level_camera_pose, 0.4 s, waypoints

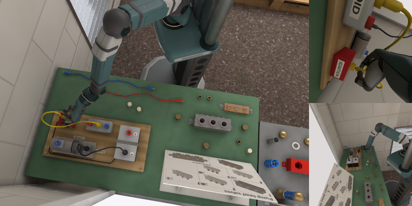R -436 1088 261, -94 34 -9, 6 -8 -99, 0, tips 16 36 106, 19 57 108, 7 45 63. Base. Camera 1174, 1 96 30, 100 -1 0
R391772315406534491506492401000t500500500i500500500m500500500 B500500500

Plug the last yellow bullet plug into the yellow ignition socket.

R391775316406534491506492401000t505520487i504479485
